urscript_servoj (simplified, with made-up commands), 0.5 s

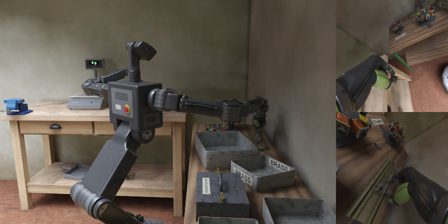R joints 74 61 -74 69 99 -54 -50, 594 -420 69, 17 -17 -97, 69 73 -1, 23, tips 15 21 125, 15 73 126, 6 44 74, -10 40 66, -22 39 60. L joints 106 96 -80 133 101 -73 10, 335 309 222, 1 0 -100, -87 50 -1, 0, tips 15 -36 124, 16 -58 125, 6 -43 75, -10 -40 66, -21 -39 59. Torso joints 372. Base. Camera -909 -1302 562, 65 73 -21, 74 -67 -2
right: servoj([1.2980, 1.0686, -1.2932, 1.2073, 1.7268, -0.9357, -0.8719])
right: rq_move(195)
right: set_thumb([0.015, 0.021, 0.125])
right: set_index([0.015, 0.073, 0.126])
right: set_middle([0.006, 0.044, 0.074])
right: set_ring([-0.010, 0.040, 0.066])
right: set_little([-0.022, 0.039, 0.060])
left: servoj([1.8576, 1.6671, -1.3992, 2.3163, 1.7593, -1.2765, 0.1775])
left: rq_move(255)
left: set_thumb([0.015, -0.036, 0.124])
left: set_index([0.016, -0.058, 0.125])
left: set_middle([0.006, -0.043, 0.075])
left: set_ring([-0.010, -0.040, 0.066])
left: set_little([-0.021, -0.039, 0.059])
set_torso([0.372])
set_base([0.000, 0.000, 0.0000])

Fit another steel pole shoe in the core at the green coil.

right: servoj([1.2729, 1.0668, -1.2834, 1.1960, 1.7489, -0.9213, -0.9147])
right: rq_move(194)
right: set_thumb([0.015, 0.020, 0.125])
right: set_ring([-0.010, 0.041, 0.065])
right: set_little([-0.021, 0.039, 0.060])
left: set_index([0.016, -0.058, 0.126])
left: set_middle([0.006, -0.044, 0.074])
set_base([0.000, 0.000, 0.0002])
